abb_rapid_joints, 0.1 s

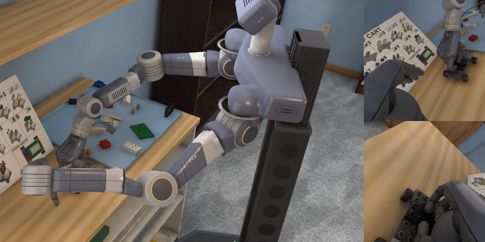R joints 2 76 -94 51 98 -43 -28, 570 115 32, 1 1 -100, 35 94 2, 8, tips 17 32 105, 18 64 106, 6 45 62, -10 43 56, -22 42 51. L joints 42 73 -38 32 90 -101 -67, 581 336 171, -11 -34 -94, -50 83 -24, 96, tips 15 12 123, 21 -106 124, 4 -106 125, -13 -107 122, -28 -104 102. Torso joints 488. Base. Camera 258 1388 1098, -1 -85 -53, -99 -5 11
T_ROB_R: MoveAbsJ [1.9,75.7,-93.7,51.0,97.7,-43.0,-27.8], vmax, fine, tool0;
T_ROB_R: g_MoveTo 7.7;
T_ROB_R: Set_thumb [17.3,31.5,104.5];
T_ROB_R: Set_index [17.9,63.9,105.7];
T_ROB_R: Set_middle [6.3,44.6,62.5];
T_ROB_R: Set_ring [-10.4,43.3,55.7];
T_ROB_R: Set_little [-21.7,41.9,51.0];
T_ROB_L: MoveAbsJ [41.5,73.5,-37.6,32.5,90.3,-101.1,-67.4], vmax, fine, tool0;
T_ROB_L: g_MoveTo 96.0;
T_ROB_L: Set_thumb [15.1,12.0,123.1];
T_ROB_L: Set_index [21.1,-105.7,124.2];
T_ROB_L: Set_middle [4.0,-106.2,125.3];
T_ROB_L: Set_ring [-12.5,-106.9,121.5];
T_ROB_L: Set_little [-28.1,-104.4,102.2];
Set_torso [487.6];
Set_base [0.0,0.0,0.0];

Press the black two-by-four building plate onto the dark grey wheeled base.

T_ROB_R: MoveAbsJ [1.3,74.4,-94.1,49.5,97.5,-43.2,-28.9], vmax, fine, tool0;
T_ROB_R: g_MoveTo 0.0;
T_ROB_R: Set_thumb [18.2,39.8,102.5];
T_ROB_R: Set_index [19.8,54.3,103.5];
T_ROB_R: Set_middle [6.3,44.6,62.4];
T_ROB_R: Set_ring [-10.7,43.6,55.4];
T_ROB_R: Set_little [-21.3,41.8,51.0];
T_ROB_L: MoveAbsJ [41.1,74.0,-37.6,31.3,90.3,-101.1,-67.9], vmax, fine, tool0;
Set_torso [486.3];
